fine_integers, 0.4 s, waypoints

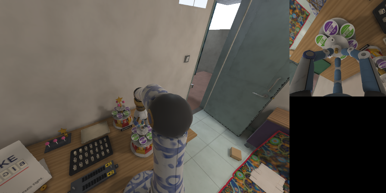R 417 -99 239, -1 -1 -100, 97 25 -1, 22, tips 0 -21 144, 16 9 143, -16 9 144. Base. Camera 17 107 769, 73 -42 -55, -50 -87 0
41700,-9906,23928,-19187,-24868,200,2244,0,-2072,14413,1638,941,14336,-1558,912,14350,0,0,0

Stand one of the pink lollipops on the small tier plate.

47321,-6131,24905,-19720,-24469,44,3420,0,-2536,14608,2166,1205,14614,-2192,1266,14628,-2,-12,0
